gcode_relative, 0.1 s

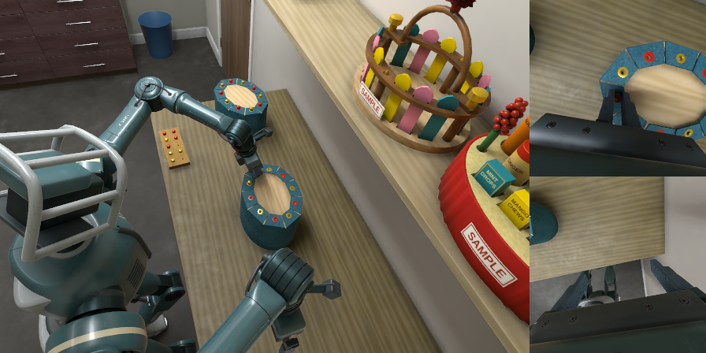R 385 -288 413, 0 0 -100, 0 -100 0, 110. L 543 235 183, 33 0 -94, 1 -100 0, 13. Base. Camera 263 -437 1080, 26 56 -79, 94 -33 7

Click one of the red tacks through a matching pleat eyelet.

T2 G91 G1 X0.0 Y0.0 Z-1.9 A-0.3 B-0.2 C0.0 S26.4
